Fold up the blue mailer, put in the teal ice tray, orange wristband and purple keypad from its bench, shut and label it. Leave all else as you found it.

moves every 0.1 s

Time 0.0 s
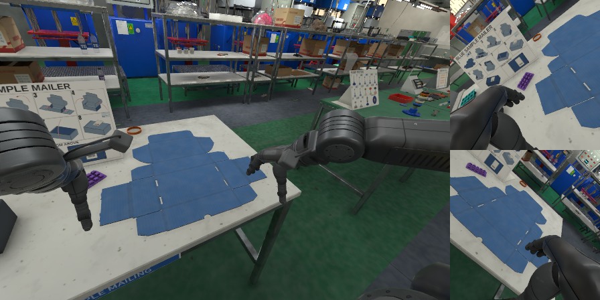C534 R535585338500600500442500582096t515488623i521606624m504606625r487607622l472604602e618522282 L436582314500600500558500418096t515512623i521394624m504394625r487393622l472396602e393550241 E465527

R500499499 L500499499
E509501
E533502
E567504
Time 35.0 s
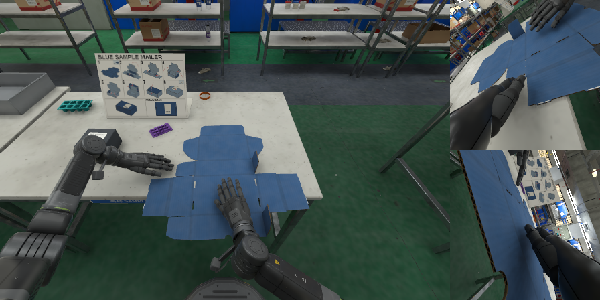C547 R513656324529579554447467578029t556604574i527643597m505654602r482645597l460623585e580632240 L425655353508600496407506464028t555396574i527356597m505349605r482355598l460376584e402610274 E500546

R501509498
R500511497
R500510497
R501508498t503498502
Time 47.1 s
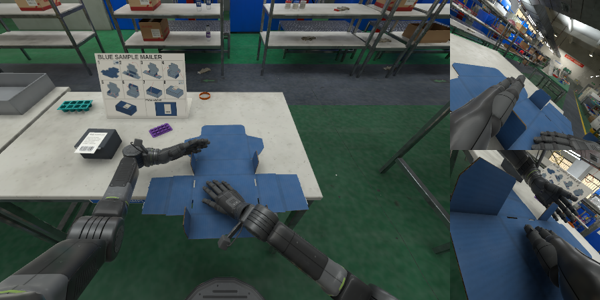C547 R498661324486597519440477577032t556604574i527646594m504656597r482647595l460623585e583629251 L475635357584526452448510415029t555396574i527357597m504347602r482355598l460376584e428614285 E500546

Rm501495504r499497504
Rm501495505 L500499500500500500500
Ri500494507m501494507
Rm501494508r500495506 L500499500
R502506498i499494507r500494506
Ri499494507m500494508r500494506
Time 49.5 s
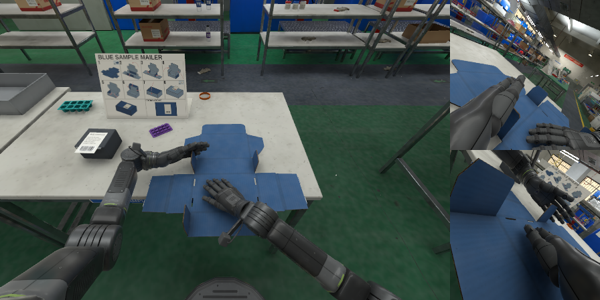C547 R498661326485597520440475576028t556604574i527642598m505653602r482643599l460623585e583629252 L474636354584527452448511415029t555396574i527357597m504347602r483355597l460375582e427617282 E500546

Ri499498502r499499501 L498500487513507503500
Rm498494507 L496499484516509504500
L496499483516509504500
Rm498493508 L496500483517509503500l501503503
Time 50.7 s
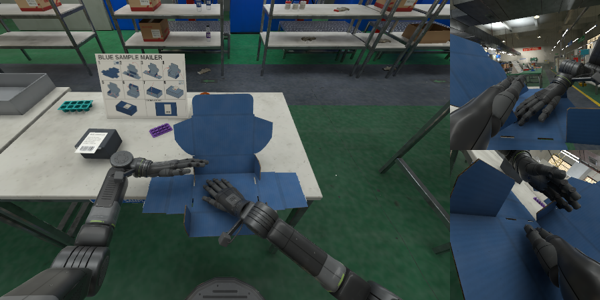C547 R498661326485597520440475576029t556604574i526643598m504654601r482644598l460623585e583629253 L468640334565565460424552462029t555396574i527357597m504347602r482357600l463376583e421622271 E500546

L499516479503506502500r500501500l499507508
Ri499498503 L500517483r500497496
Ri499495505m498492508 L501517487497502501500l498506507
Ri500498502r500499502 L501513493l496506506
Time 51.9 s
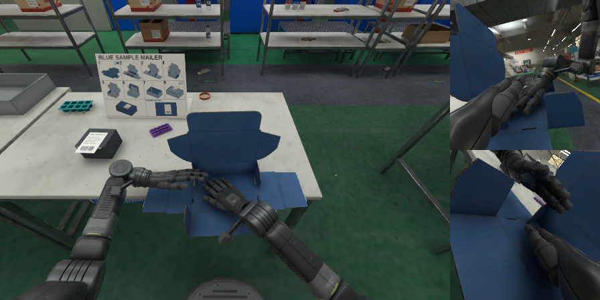C547 R498661327485597520440475576030t556604574i527644597m505654601r482645598l460623585e576632247 L468644327563568463422556470029t555396574i527357597m504347602r483358601l463376583e420625266 E500546

Re464510478 Ll491512511
Rm497489510e465507481 Lr500501500l490512510
hold
Lr500497496l491512511
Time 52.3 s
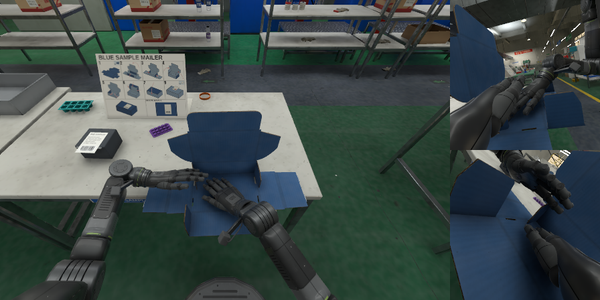C547 R498661327485597520440475576029t556604574i526643597m504654601r482645598l460623585e565635239 L468644327563568463422556471029t555396574i527357597m504347602r483361604l460377584e420625266 E500546

Rm497489511 Ll492512511
Ll492512511
hold
R502503502 Ll492513511
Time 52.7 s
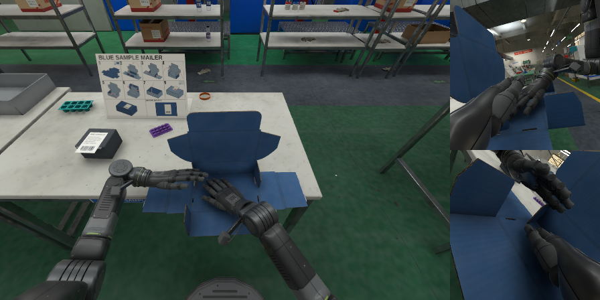C547 R498661327485597520440475576029t556604574i527643597m504654601r482645598l460623585e565635239 L468643327563569464422556472029t555396574i527357597m504347602r483358602l459376584e420625266 E500546

R499491506e502499518
R500481505m497489511e513496526
R508477494i500500499m497491508r500501499e520495515
R517474482498499499500i500501499m499499501e524496499 Ll492513510
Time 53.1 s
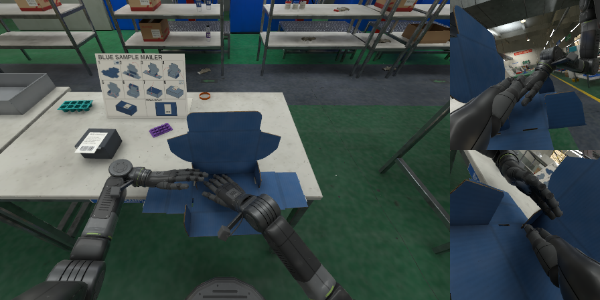C547 R500653325488598517440479577023t556604574i526642598m501642613r482644598l460623585e570633245 L468643327563569464422557472029t555396574i527357597m504347602r483358602l460377585e420625265 E500546

R525471475500495501500m502508493
R529469474501491502500m503509491 L500511498
R531468473501488502500m502508492 Ll492512510
R526472472500486503500 Ll493513510
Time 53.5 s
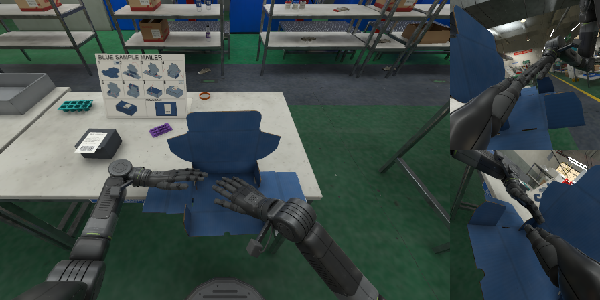C547 R511640314483597517430476568029t556604574i526643597m504652603r482645598l460623585e586629241 L468643327563569464422556472029t555396574i527357597m504347602r483358602l459378585e420625265 E500546

R518481470498485505500 Ll493512510
R508491469496484507500
R501498470495484508500 L500513497l493511509
R498501472495484508500 L500514495l493512510
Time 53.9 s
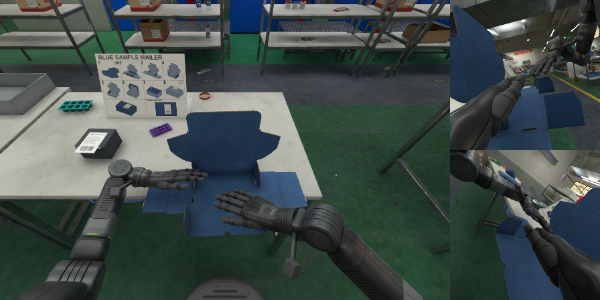C547 R514636300471595507419471551029t556604574i526643597m504654602r482645598l460623585e602621237 L467644327563569464422557472029t555396574i527357597m504347602r483358602l459377585e420625265 E500546

R497503472495484508500 L500514494
R496504472495484508500 L500514494
R496505471494484508500e513489495 Ll493513511
R493510471496486508500e507493491 Ll494513512
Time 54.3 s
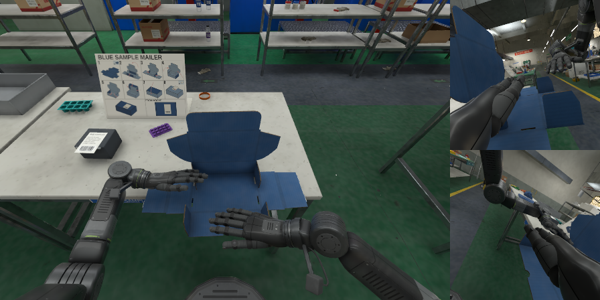C547 R512638286460591493413464534029t556604574i526643597m504654602r482645598l460623585e610615235 L467644326563569464423557472029t555396574i527357597m504347602r483358602l458376583e419625264 E500546

R488521474500491508500e500499483
R483533478504497507500
R480543485507504505500 Ll495515514
R479546492509510503500
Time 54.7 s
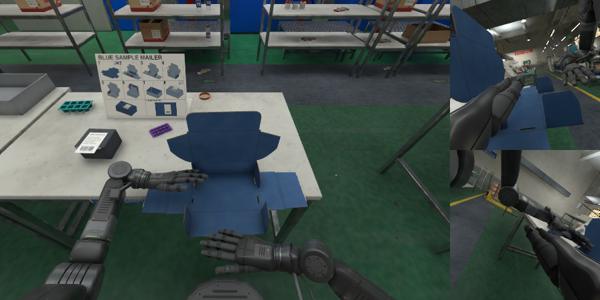C547 R505653278452588499416454530029t556604574i526643597m504654602r482645598l460623585e608617226 L467644326563569464423557472029t555396574i527357597m504347602r483358602l458375582e419625264 E500546

R478548494511512502500 L501513496l496516515
R478548495511512502500 Ll496517515
R477548495511511503500e480510489 Ll496517515
R478540499510510502500e486510504 Ll496518516
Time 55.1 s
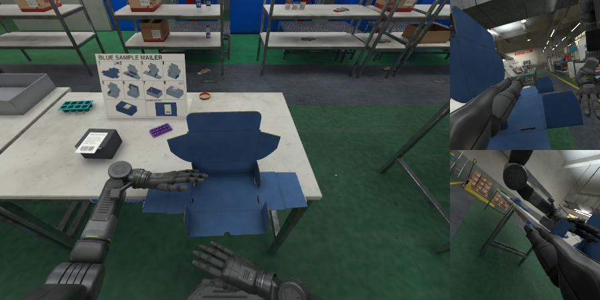C547 R495673276450584520424446536029t556604574i526643597m504654602r482645598l460623585e599622217 L468644326563569465423557472029t555396574i527357597m504347602r483358602l459377584e420625264 E500546

R480524507e482512505
R481507515e475513499
R481500517e472513496 Ll496517515
R481499517 L500514495l497517515
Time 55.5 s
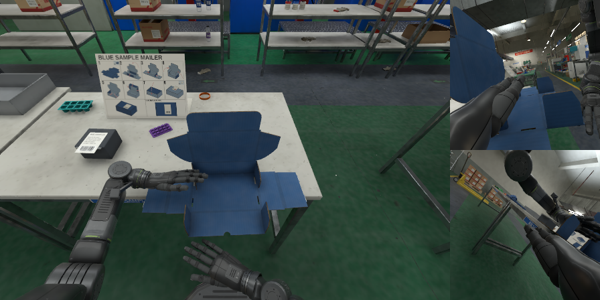C547 R487676282451584524425445536029t556604574i526643597m504653602r482645598l460623585e589627218 L468644326564569465423557472029t555396574i527357597m504347602r483358602l459376584e420625264 E500546

R482497516
R484491512
R491484505
R497477499499500499500
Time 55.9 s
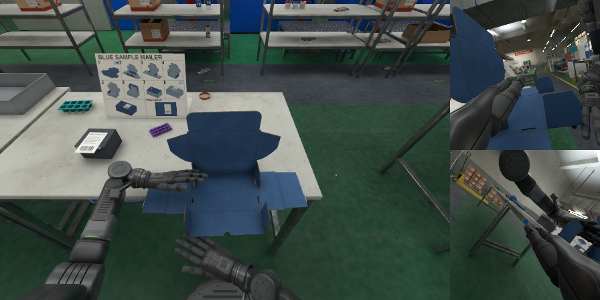C547 R482672285451584524425445536029t556604574i526643597m504653602r482645598l460623585e580630216 L468644326564569465423557472029t555396574i527357597m504347602r483358601l459377584e420625264 E500546

R501474499498500497500
R502474503498500495500r500501499
R502474508497500494500 Ll497518515
R502475512497500493500e484503501
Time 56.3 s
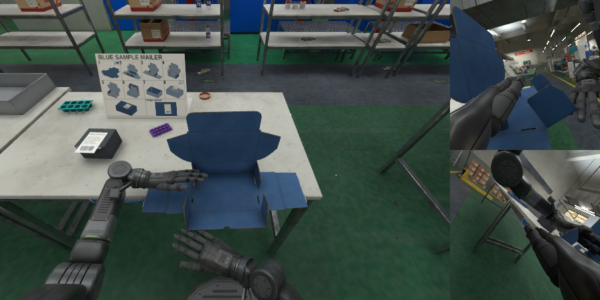C547 R483662286457588520421453538029t556604574i526643597m504653602r482646597l461621587e573630210 L468644326564569465423557472029t555396574i527357597m504347602r483358601l459377585e420625264 E500546

R502478516498500493500r500499500e491505513
R502481521498501495500e498507523
R501485524498500496500e503508531
R500491525e507506534
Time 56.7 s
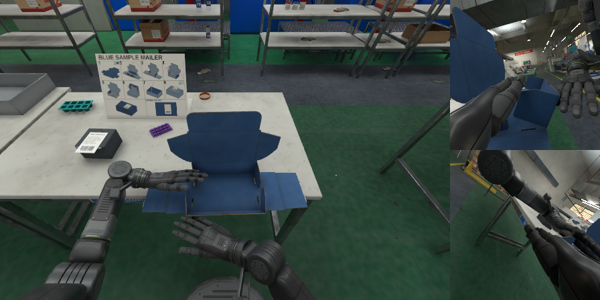C547 R484655293464592518417460539029t556604574i526643597m504653602r482644597l464621588e571632218 L468644326564569465423557472029t555396574i527357597m504347602r483358601l459378586e420625264 E500546

R500495523499500499500l496502496e508503530 Ll497517513
R500498519l495503496e504502521
R500500512l494503496e501501511 Ll497516513
Ll497517513
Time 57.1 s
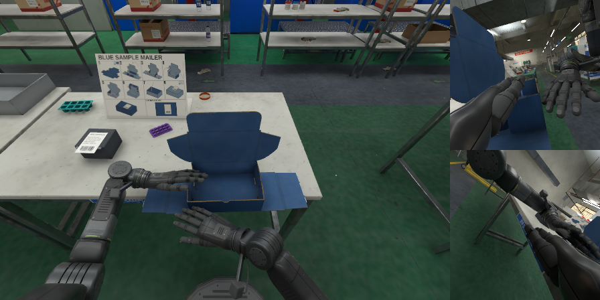C547 R484655298465592518417461540029t556604574i526643597m504653602r482644597l463623585e573633227 L468644326564569465423557472029t555396574i527357597m504347602r483358601l460378586e420625264 E500546

Rl493502497
Rl493501497
Rl493502496 L501515496493500504500
Rl493502496 L501518500499500504500l497516513
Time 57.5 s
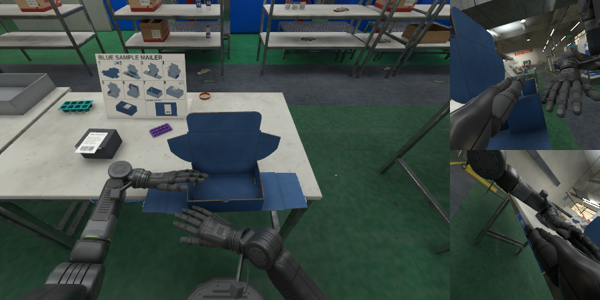C547 R484655298465592518417461539029t556604574i526643597m504653602r482644597l462623585e573633227 L468644326563570467423557473029t555396574i527357597m504347602r483358601l460380587e420625264 E500546

Rl493501497 L501520502503499504500
Rl493501497 L501520504506498504500l497515513
L501519505507498504500r500501500
Rl493500498 L501519506507499504500r500497496l497514512
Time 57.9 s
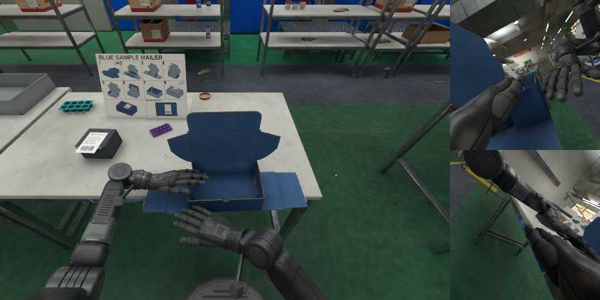C547 R484654298465592518417461539029t556604574i526643597m504653602r482644597l460623584e573633227 L468648330563576483422561483029t555396574i527357597m504347602r483360603l461380588e420626263 E500546

L501519507507498504500l497512510
L501519507508498504500
Rl496501499 L501518505506498504500l497511510
L501515503t499499500l497511509
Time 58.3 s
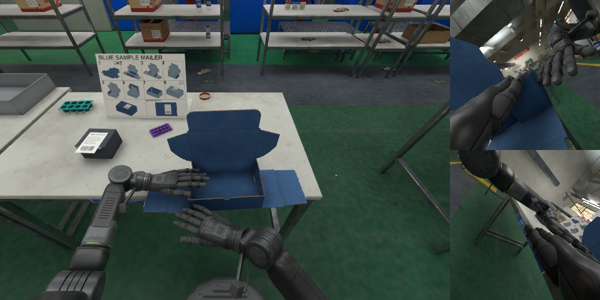C547 R484654299465592518417461540029t556604574i526643597m504653602r482644597l457622585e573633227 L468650333562579499421561493028t555395572i527357597m504347602r483358601l459379588e421627261 E500546

Rl497500500 Lt501501501
Rl497501498 Lt501501502l499511510
Rl498501498 Lt501502503l499509508
L500512499495500503500l500509508
R501500501l499501499 Ll500510509
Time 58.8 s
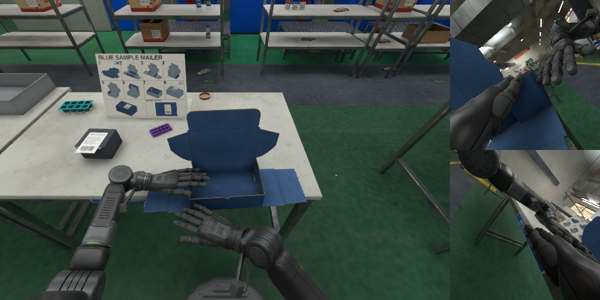C547 R484654299465592518417460540029t556604574i526643597m504653602r482644597l456623584e573633227 L468650333562579498421561492028t554394572i527357597m504347602r483358601l459379587e421627261 E500546

R508498486 Lt502503504l500509508
R519495467499499500500l500501499 Ll500508507
R534493467497500500500l504500501 Ll500507507
R546491480495503501500 Lt502504504
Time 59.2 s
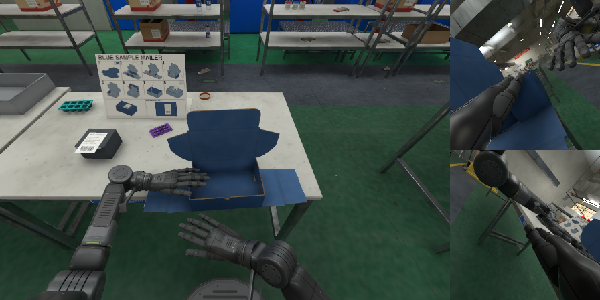C547 R492652289465592516417461540029t556604574i526643597m504653602r482644597l457624583e582630218 L468650333562579498421561492028t555395573i527357597m504347602r483358601l460379587e421627261 E500546

R552491493493505501500l503499502e546478485 Lt503504505l500507507
R555492499492505501500e547474490 Lt502504505l501507507
R555492501492505501500e548469493
R555492500492505501500e548463494
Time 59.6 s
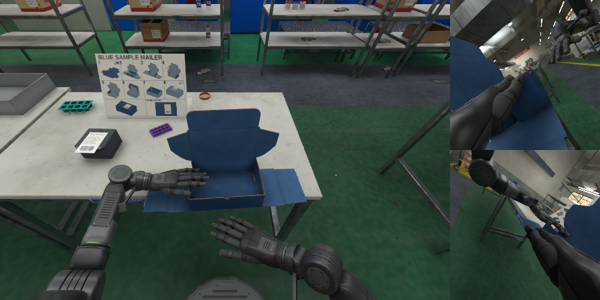C547 R514649286464593510421464550029t556604574i526643597m504653602r482644597l460623585e602618213 L468650333562579497421561491029t556395573i527357597m504347602r483358601l461378587e421627261 E500546

R555492500492505501500 Lt501504506l499506506
R555492500492506500500 Lt500504506
R554493502494506501500e542446496 Lr500501500
R553495504496505503500e534447495 Lt500504506r499497496l499505505
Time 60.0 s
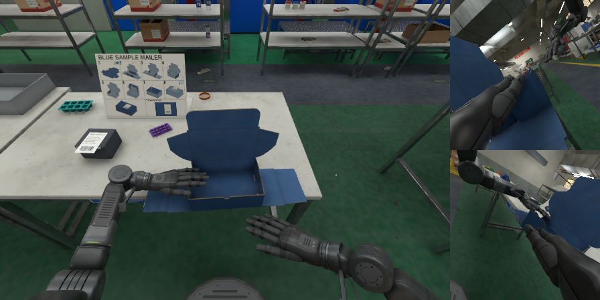C547 R537645285462593503427468560029t556604574i526643597m504653602r482644597l460623585e621598212 L468650333562579497421561491029t555396573i527357597m504347602r483359602l461378586e421627261 E500546

R550502511502505505500e515467486 Lt502504506
R546510519508506508500e489501473 Lt503505506
R538515522513507509500 Lt500504507
R532516522515506510500 Lt501505507r500497496l498505505
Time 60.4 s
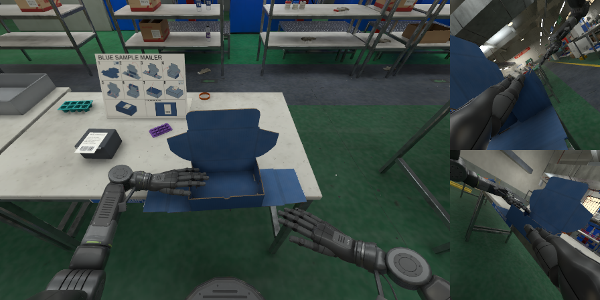C547 R557648292453587516436455562029t556604574i526643597m504653602r482645597l460623585e619595203 L468650333562579496421561491029t555396573i527357597m504347602r482358601l461378586e420627261 E500546

R527517522516505510500 L500513499
R527517523516505510500
R526517523516505509500
R526518523516504509500 Ll499504505
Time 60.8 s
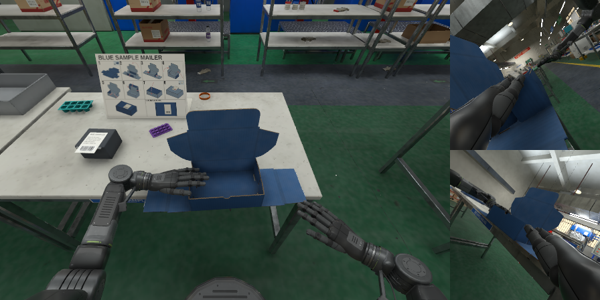C547 R568654302443573539449432553029t556604574i526643597m504653602r482645597l460623585e602613202 L468650333562579496421561491029t555396574i527357597m504347602r483358601l461378586e421627262 E500546

R526518523515504509500
R527518523515505509500 Ll499504505
R527519524515505509500 Ll498508508
R526519523515505509500
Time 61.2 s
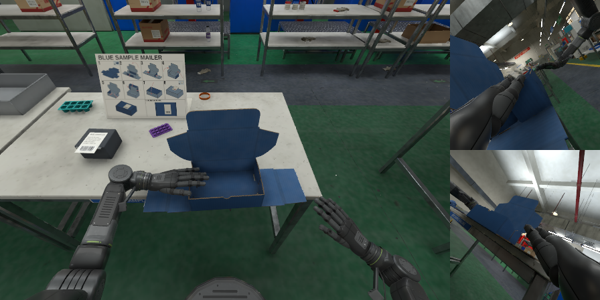C547 R580661312437552557463415537029t556604574i526643597m504653602r482645597l460623585e593624216 L468650333562579496422561491029t555396574i527357597m504347602r483358601l461376585e421627261 E500546

R517512516510504506500
R506505507 Lt501505507l498504504
Ll498504504
hold
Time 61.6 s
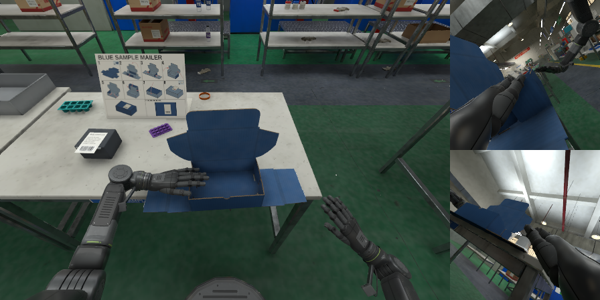C547 R584664316436543564469410530029t556604574i526643597m504653602r482645597l460623585e592627225 L468650333562579496422561491029t555396574i527357597m504347602r483358601l460377585e421627261 E500546

Lt501506507
hold
R499501502 Lt500505508
Lt505507508
